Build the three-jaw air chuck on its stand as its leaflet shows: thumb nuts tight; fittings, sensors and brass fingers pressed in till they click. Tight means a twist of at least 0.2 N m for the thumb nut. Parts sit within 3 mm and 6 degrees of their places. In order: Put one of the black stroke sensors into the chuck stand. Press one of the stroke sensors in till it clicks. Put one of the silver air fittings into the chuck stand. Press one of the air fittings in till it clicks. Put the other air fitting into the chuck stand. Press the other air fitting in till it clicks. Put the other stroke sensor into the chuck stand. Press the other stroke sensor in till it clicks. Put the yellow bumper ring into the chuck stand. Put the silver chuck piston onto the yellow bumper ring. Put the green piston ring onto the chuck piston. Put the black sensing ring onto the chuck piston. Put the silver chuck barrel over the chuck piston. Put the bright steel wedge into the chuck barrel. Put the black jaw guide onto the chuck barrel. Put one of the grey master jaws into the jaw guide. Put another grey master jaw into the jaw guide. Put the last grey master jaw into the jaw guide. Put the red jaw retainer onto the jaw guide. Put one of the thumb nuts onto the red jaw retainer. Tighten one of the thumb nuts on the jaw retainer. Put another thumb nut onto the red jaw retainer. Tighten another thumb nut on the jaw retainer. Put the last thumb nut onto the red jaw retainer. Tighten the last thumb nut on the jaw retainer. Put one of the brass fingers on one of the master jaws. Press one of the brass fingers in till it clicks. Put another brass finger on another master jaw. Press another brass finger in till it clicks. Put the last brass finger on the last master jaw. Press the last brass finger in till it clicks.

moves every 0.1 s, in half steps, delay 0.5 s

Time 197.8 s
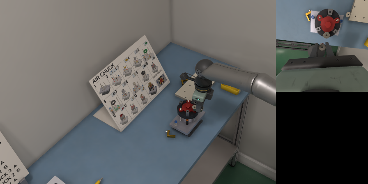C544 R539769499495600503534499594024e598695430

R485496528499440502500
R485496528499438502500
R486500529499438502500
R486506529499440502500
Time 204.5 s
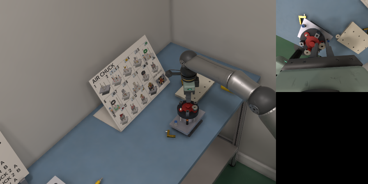C544 R530777519500600500523500597024e584711447

R499500497500602500500e481510486
R499500497500602500500
R498500499500600500500
R498500499500600500500
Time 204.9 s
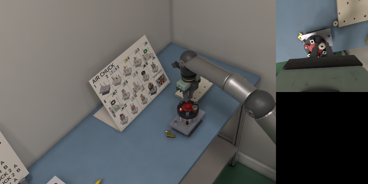C544 R530777519500600500586500552024e581712444

R498500499500602500500
R498500499500602500500
R498500499500602500500
R498500499500602500500e479514489
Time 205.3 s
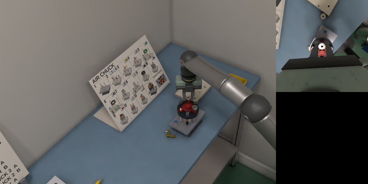C544 R530777519500600500597500476024e577714442

R498500499500602500500
R498500499500602500500
R498500499500600500500
R498500499500584500500
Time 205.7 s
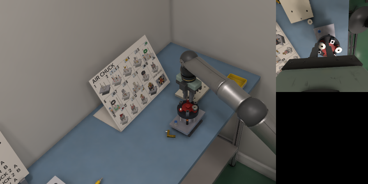C544 R530777519500600500551500414024e574716440

R498500499500546500500
hold
hold
R500500500500500500500
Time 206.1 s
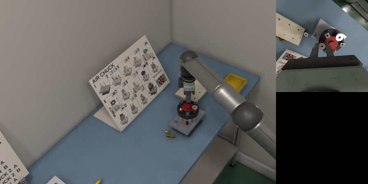C544 R530777519500600500475500403024e570719438

hold
hold
hold
R500500500500500500500
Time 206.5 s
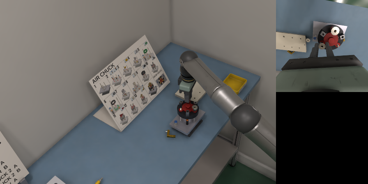C544 R530777519500600500455500410024e569720437

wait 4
R500500500500498500510
R500500500500498500509
hold
hold
R502500501500480500500
R500500500500438500500
R500500500498408499500
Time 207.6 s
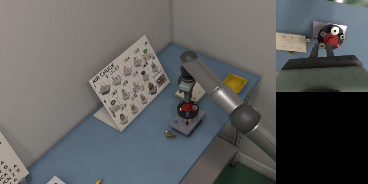C544 R530777519500600500456500410033e569720437

R500500500498398499500
R500500500499398502500
R500498500499398502500
R500500500500398500500e512492507
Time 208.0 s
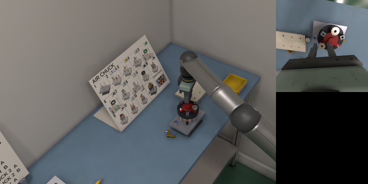C544 R530777519500600500468500405033e570719438

R498500499500398500500
R500500500500400500500
R502500501500398500500
R500500500500398500500
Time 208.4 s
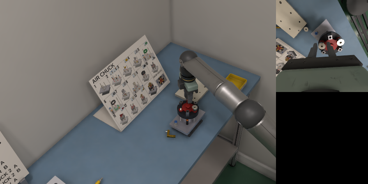C544 R530777519500600500544500410033e574716440

R500498500500398500500
R500500500500398500500
R500500500500400500500e512496507
R500500500500398500500
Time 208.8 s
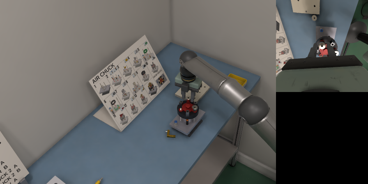C544 R530777519500600500595500468033e577714442

R500500500500398500500
R500500500500400500500
R500500500498400499500
R500500500498398499500
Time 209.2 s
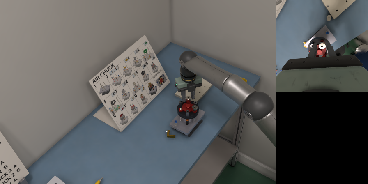C544 R530777519500600500590500545033e581712444

R500500500500398500500
R500500500500398500500e510496506
R500500500500398500500
R498500499499398502500
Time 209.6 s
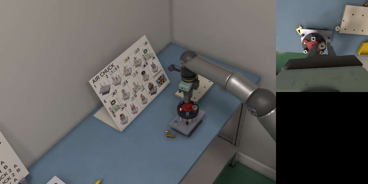C544 R530777519500600500532500595033e584712447

R502500501499398502500
R502500501500398500500
R500500500500400500500
R498500499500400500500
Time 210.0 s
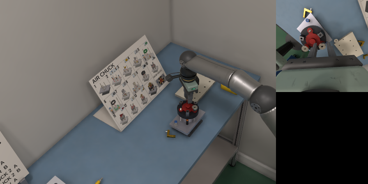C544 R530777519501600500455500589033e587711450

R500500500500398500500
R500500500500418500500
R500500500500460500500
hold
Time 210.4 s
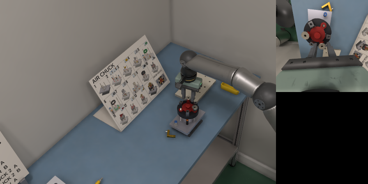C544 R530777519500600500405500531033e591711453

hold
R502500501499500502480
hold
R498500499
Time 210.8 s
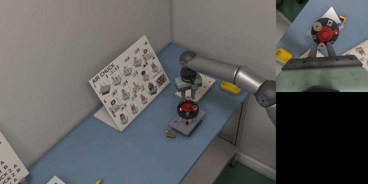C544 R530777519500600500406500466033e593711455

hold
R498500499500520500500e491500492
R498500499500562500500
R498500499500592500500
